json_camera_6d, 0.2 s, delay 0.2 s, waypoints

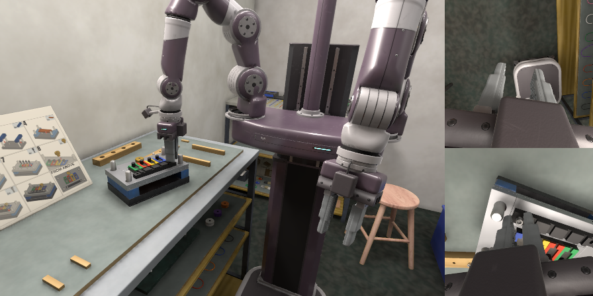R -162 27 872, -4 92 38, -23 36 -90, 15. L 207 151 491, -18 96 20, -72 -27 64, 36. Base. Camera 462, 3 -93 -36
{"right": {"position": [-0.162, 0.027, 0.872], "rotation": [0.972, 0.123, -0.199, -0.230, 0.361, -0.904], "gripper": 0.015}, "left": {"position": [0.207, 0.151, 0.491], "rotation": [-0.672, 0.031, -0.739, -0.718, -0.269, 0.642], "gripper": 0.036}, "base": [0.000, 0.000, 0.000]}

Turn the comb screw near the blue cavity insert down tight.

{"right": {"position": [-0.162, 0.030, 0.873], "rotation": [0.993, -0.010, 0.121, 0.116, 0.380, -0.918], "gripper": 0.015}, "left": {"position": [0.207, 0.151, 0.491], "rotation": [-0.677, 0.028, -0.736, -0.713, -0.273, 0.645], "gripper": 0.036}, "base": [0.000, -0.001, 0.001]}
